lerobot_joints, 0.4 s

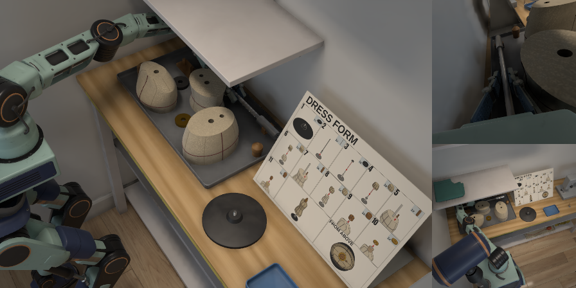R joints -26 96 -62 25 6 86 -74, 693 -62 28, -2 -88 -48, -100 1 2, 21. Torso joints 311. Base. Camera -49 -1024 1168, 38 54 -75, 83 -56 1
{"j1.pos": -26.4, "j2.pos": 96.1, "j3.pos": -62.2, "j4.pos": 24.8, "j5.pos": 5.6, "j6.pos": 86.0, "j7.pos": -74.3, "grip.pos": 15, "t1.pos": 310.9, "forward.pos": 0.0, "left.pos": 0.0, "turn_left.pos": 0.0}

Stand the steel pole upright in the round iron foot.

{"j1.pos": -26.4, "j2.pos": 96.1, "j3.pos": -62.2, "j4.pos": 24.9, "j5.pos": 5.6, "j6.pos": 85.9, "j7.pos": -74.4, "grip.pos": 0, "t1.pos": 310.9, "forward.pos": -0.2, "left.pos": -0.1, "turn_left.pos": 0.0}
